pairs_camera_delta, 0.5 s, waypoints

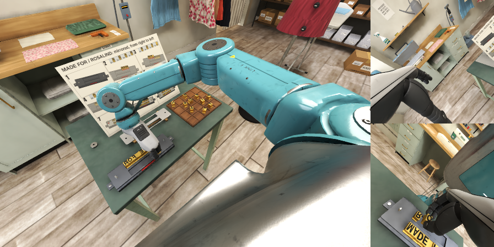R -122 93 505, -10 53 84, 69 64 -33, 13, tips 15 32 124, 24 60 125, 6 60 125. L -550 15 115, 0 62 79, 61 62 -49, 96, tips 15 12 123, 21 -106 124, 4 -106 125. Base. Head -38 52. Camera 519, 0 -62 -79

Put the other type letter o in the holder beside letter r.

R: position x=+1 y=+4 z=+6 rotation rx=+0.7 ry=+1.7 rz=+2.2 grip=-13 thumb thumb_x=+1 thumb_y=+9 thumb_z=-3 index index_x=-1 index_y=-5 index_z=-2 middle middle_x=+0 middle_y=-5 middle_z=-2 | L: position x=+0 y=+0 z=+0 | base forward=+0 left=+0 turn_left=+0.0 | head pan=+0.1 tilt=+0.0
